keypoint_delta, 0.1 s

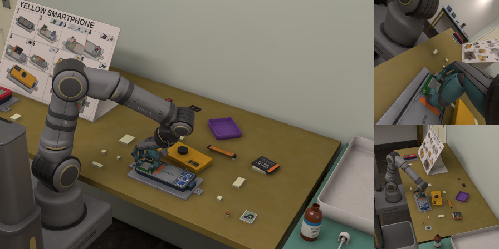R -67 964 1294, 0 100 0, -86 0 51, 14, tips 14 21 91, 14 56 92, 6 38 52. Base. Camera 991, 3 53 85, 100 -6 0

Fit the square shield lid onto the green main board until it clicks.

R500503500489500506513500492t501510496i502489494m500499501
